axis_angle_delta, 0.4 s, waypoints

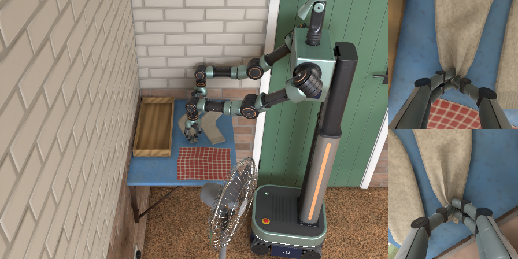R 617 -242 838, 0 0 -100, 88 -47 0, 0, tips 0 -7 146, 12 5 147, -12 6 147. L 615 78 838, 3 -3 -100, -88 -47 -1, 0, tips 0 9 146, 12 -5 147, -12 -6 147. Base. Camera 306 1819 2322, 13 -77 -63, -99 -16 -1

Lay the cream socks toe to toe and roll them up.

right position: 0.0 0.0 0.5; rotation: 0.02 1.00 0.04 0.2; gripper: 0.0; thumb: 0.0 1.3 -0.6; index: 0.0 -0.9 -0.4; middle: 0.0 -1.0 -0.4
left position: -0.1 0.0 0.5; rotation: -0.83 0.56 -0.04 1.9; thumb: 0.0 -1.2 -0.6; index: 0.0 1.1 -0.5; middle: 0.0 0.8 -0.3
base: 0.0 0.0 0.0
